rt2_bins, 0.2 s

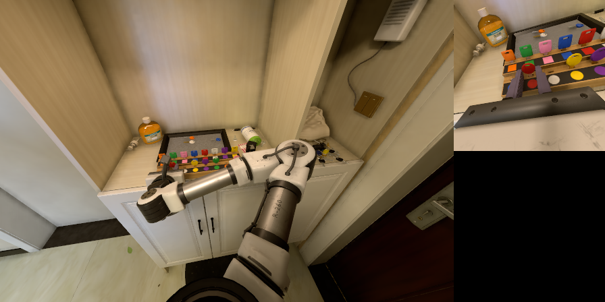R 710 100 49, 94 -4 -33, -5 -100 -1, 25. Base. Head -12 38. Camera 255 -18 458, 77 -17 -61, -21 -98 0

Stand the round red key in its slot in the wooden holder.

0 128 128 127 128 128 128 173 128 128 128 128 128
